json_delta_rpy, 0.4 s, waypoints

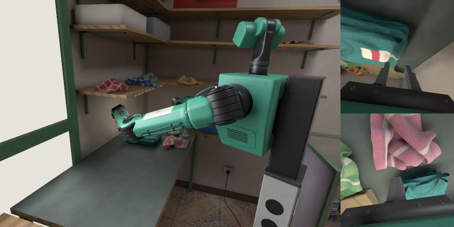R 650 -135 887, 16 23 -96, -45 88 14, 0. L 829 75 903, 29 -60 -75, 88 48 -4, 36. Base. Camera -196 840 1387, 62 -73 -28, -75 -66 5

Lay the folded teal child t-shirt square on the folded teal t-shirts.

{"right": {"position": {"x": 0.1, "y": 0.1, "z": -0.2}, "rotation": {"roll": -0.1, "pitch": 0.1, "yaw": 0.4}}, "left": {"position": {"x": -30.2, "y": 16.9, "z": 13.9}, "rotation": {"roll": 0.8, "pitch": -1.8, "yaw": 0.0}}, "base": {"forward": 0.1, "left": 0.0, "turn_left": 0.0}}
